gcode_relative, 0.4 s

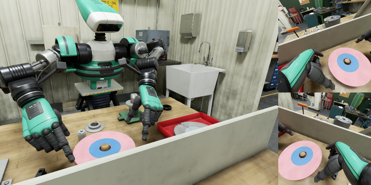R 643 -327 94, 5 40 -91, 99 -11 1, 71, tips 15 -12 123, 15 104 124, 6 44 74, -10 41 66, -22 39 59. L 664 -131 95, -4 -40 -92, -99 12 0, 71, tips 15 12 123, 15 -105 124, 6 -43 75, -10 -40 66, -21 -39 59. Base. Camera 1045 -377 365, -79 52 -33, 55 84 2

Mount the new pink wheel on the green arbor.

T1 G91 G1 X0.6 Y2.1 Z-20.9 A0.0 B0.0 C0.0 S70.8
T2 G91 G1 X1.2 Y-4.8 Z-20.1 A0.0 B0.0 C0.0 S71.2
